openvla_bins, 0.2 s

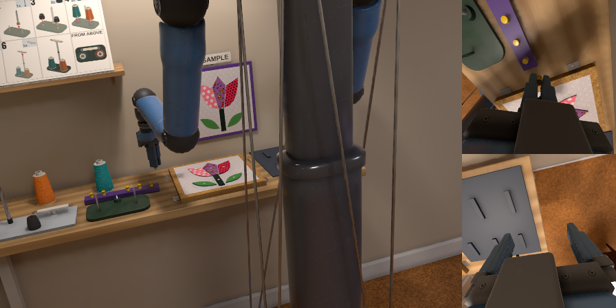R 385 -155 1663, 10 93 35, 96 -19 21, 94. L -261 30 1496, 10 93 35, 32 -36 88, 10. Base. Camera 614, -10 -93 -35

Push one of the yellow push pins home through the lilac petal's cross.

128 128 128 128 128 128 255 163 120 139 128 128 128 0 128 128 128
